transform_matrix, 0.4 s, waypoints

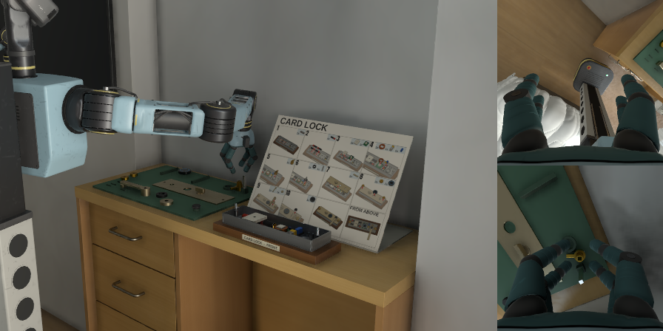R 572 -329 82, 15 19 -97, 79 -62 0, 26, tips 19 -21 131, 19 21 131, -19 22 131, -19 -21 131. L 299 301 256, 0 0 -100, 39 -92 0, 112, tips 19 66 131, 19 -66 131, -19 -66 131, -19 66 131. Base. Camera -1067 -1218 613, 85 44 -27, 46 -89 0
right matrix: 0.600 0.786 0.146 0.572 0.764 -0.618 0.187 -0.329 0.238 -0.001 -0.971 0.082; gripper: 0.026; thumb: 0.019 -0.021 0.131; index: 0.019 0.021 0.131; middle: -0.019 0.022 0.131; ring: -0.019 -0.021 0.131
left matrix: 0.922 0.388 0.002 0.299 0.388 -0.922 0.001 0.301 0.002 0.000 -1.000 0.256; gripper: 0.112; thumb: 0.019 0.066 0.131; index: 0.019 -0.066 0.131; middle: -0.019 -0.066 0.131; ring: -0.019 0.066 0.131
base: 0.000 0.000 0.000

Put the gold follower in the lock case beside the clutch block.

right matrix: 0.585 0.797 0.150 0.571 0.773 -0.604 0.194 -0.330 0.245 0.003 -0.970 0.072; gripper: 0.027
left matrix: 0.922 0.388 0.003 0.299 0.388 -0.922 0.001 0.301 0.003 0.000 -1.000 0.257
